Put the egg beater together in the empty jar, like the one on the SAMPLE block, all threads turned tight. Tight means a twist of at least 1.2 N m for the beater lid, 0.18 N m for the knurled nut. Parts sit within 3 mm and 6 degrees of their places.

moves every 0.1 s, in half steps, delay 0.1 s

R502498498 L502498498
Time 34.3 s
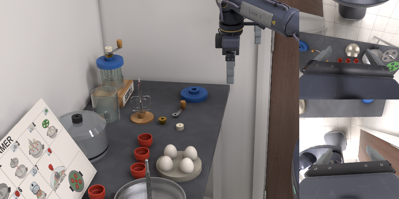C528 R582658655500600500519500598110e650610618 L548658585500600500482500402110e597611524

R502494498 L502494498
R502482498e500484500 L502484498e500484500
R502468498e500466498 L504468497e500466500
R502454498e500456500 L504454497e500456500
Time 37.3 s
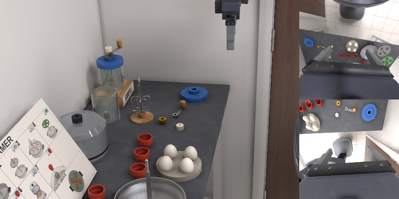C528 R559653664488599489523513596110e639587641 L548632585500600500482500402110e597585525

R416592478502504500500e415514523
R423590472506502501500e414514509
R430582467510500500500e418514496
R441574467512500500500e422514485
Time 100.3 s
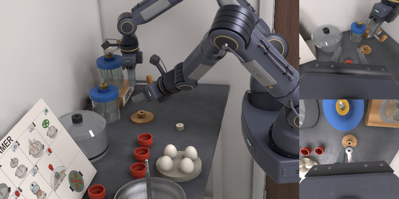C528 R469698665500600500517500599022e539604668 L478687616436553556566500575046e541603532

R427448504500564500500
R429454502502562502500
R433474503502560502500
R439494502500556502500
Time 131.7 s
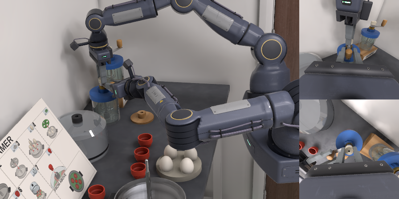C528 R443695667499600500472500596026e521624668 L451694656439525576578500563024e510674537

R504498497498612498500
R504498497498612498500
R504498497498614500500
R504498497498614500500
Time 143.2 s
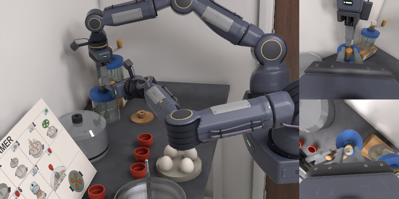C528 R443695667500600499449501586035e521625669 L451694656439525576578500563024e510674537

R502498500500386500500
R502498500500384500500
R504500497500386502500
R504498497500386502500
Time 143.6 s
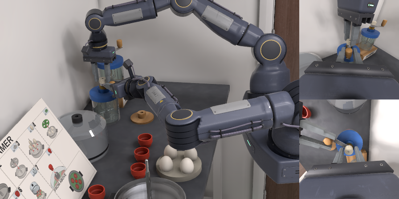C528 R443695667500600499405500531035e521626672 L451694656439525576578500563024e510674537

R504498497500388502500e493516518
R502498500500388500500
R502500500500394500500
R502498498500432502500
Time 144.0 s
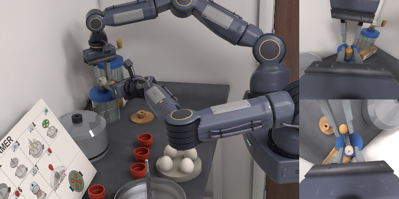C528 R443695667500600499419500442035e521628675 L451694656439525576578500563024e510674537

R504498499500474502500
R504496499
R502498498500500500465
R502498498
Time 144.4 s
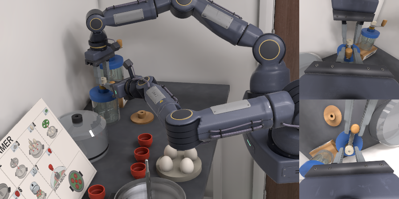C528 R443696667500600499440499420035e521628676 L451694656439525576578500563024e510674537

hold
hold
hold
hold
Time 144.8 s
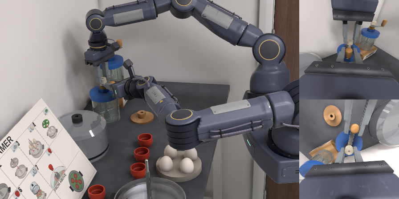C528 R443696667500600499440499420027e521629676 L451694656439525576578500563024e510674537

hold
hold
R504498497500546500500
R504498497500590500500
R504498497500606500500
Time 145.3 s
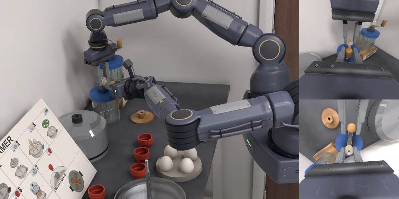C528 R443696667500600499431499428026e521628676 L451694656439525576578500563024e510674537

R504498497500608498500
R502498498500608498500
R504498497500606498500
R504498497500608498500
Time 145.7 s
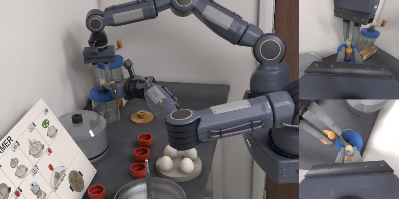C528 R443696667500600500400500499026e521626673 L451694656439525576578500563024e510674537

R504498497500608498500
R504498497500608498500
R504498497498608498500
R504498497498608498500
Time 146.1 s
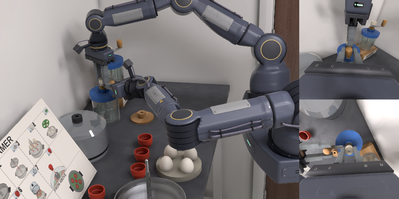C528 R443696667499600500436500577026e521625670 L451694656439525576578500563024e510674537

R504498497498608498500
R504498497498606498500
R504498497498608498500
R504498497498608500500
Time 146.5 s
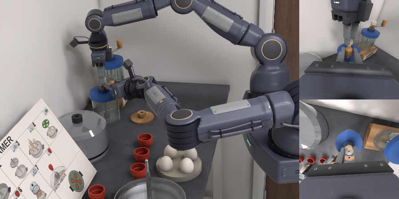C528 R443696667500600500511500599026e521624667 L451694656439525575578500563024e510674537

R503498495498606500500
R503498495498608500500
R501498496498608498500
R501498496498610500500
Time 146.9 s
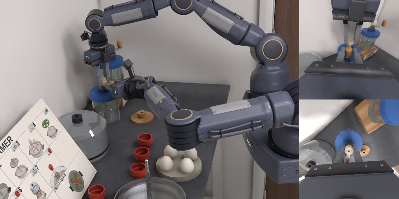C528 R443696667500600500571500570026e521623664 L451694656439525575578500563025e510674537

R502498498500604500500
R502498498500574500500
R502498498500538500500
R502498498500522500500
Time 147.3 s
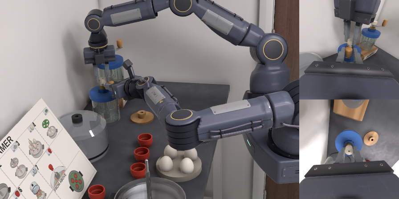C528 R443696667500600500600500506026e521622661 L451694655439525575578500563025e510674537

R502498498500520500500
R502498498500520500500
R502498498500520500500
R502498498500518500500
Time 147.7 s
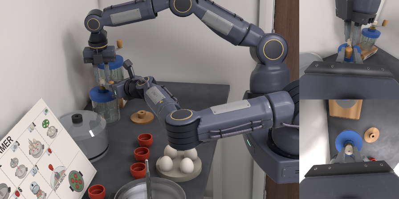C528 R443696667500600500600500492026e521622661 L451694655439525575578500563025e510674537

R504498497500518500500
R504498497500518502500
R502498498500520500500
R502498498500520500500
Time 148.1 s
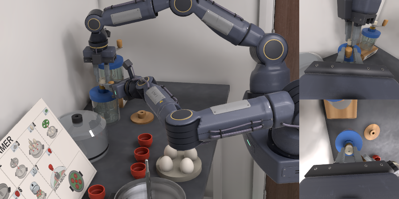C528 R443696667500600500598500481026e521622660 L451694655439525575578500563025e510674537

R502498498500518500500
R502498498500518500500
R502498498500520500500
R502498498500520500500
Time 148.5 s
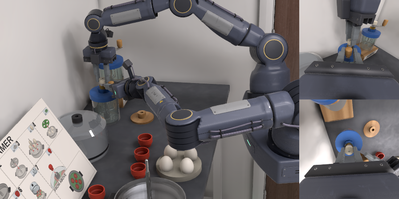C528 R443696667500600500595500468026e521622660 L451694655439525575577500563025e510674537

R502498498500520500500
R502498498500518500500
R502498498500518500500e497508505
hold
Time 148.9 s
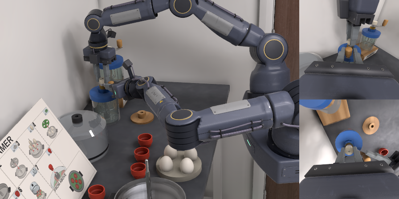C528 R443696667500600500589500454026e521622659 L451694655439525575577500563025e510674537

hold
hold
R504498499500500500500 L502498498500500500500
hold
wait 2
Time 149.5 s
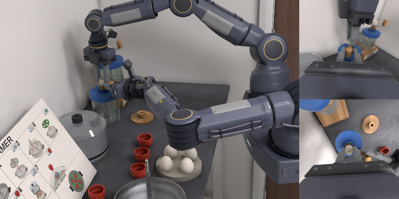C528 R443696667500600499587500451026e521622660 L451694655439525575577500563024e510673537

R502498500500500500519 L502498500500500500521
hold
hold
hold
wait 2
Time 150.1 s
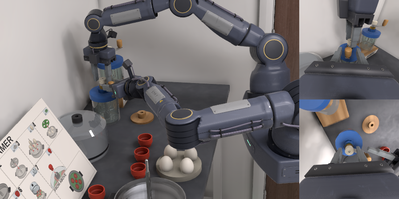C528 R443696667500600499587500451045e521622660 L451694655439525575577500563045e510673537

R504494497 L507496495
R504484497 L516492489502502500500
R506468497500502500521 L526488477502502500521
R509452496 L535486462
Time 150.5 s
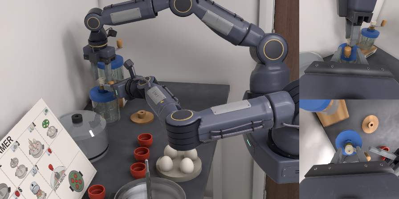C528 R443694667500600499587500451045e521622660 L453693654439525576578500563045e510673535

R518440497 L541482451
R532434496 L548480442
R538442495 L544480444
R531456494 L534484457
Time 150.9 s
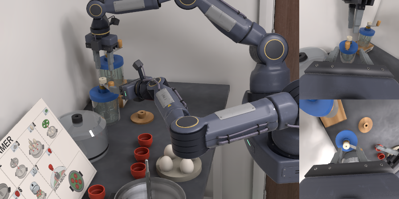C528 R448682666500600499587500451045e525616660 L461690643439524576578500563066e513672524

R520474496 L521490473
L510496490
R504496499
R502498500
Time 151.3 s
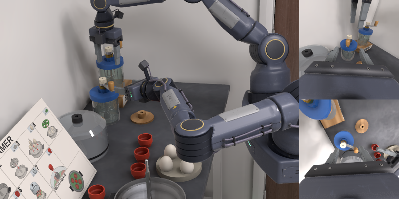C528 R451677666500600499587500450066e529611660 L465688639439524576578500563066e515670517

hold
hold
hold
hold
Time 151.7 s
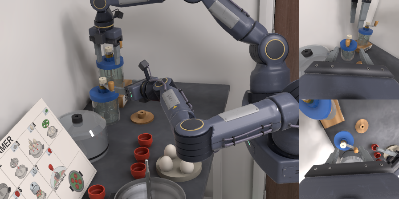C528 R451677666500600499587499451066e529611660 L465688639439525576578500563066e515670518

hold
hold
hold
hold
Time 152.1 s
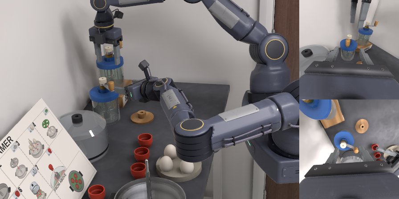C528 R451677666500600499587499451066e529611660 L465688639439525576578500563066e515670518

done
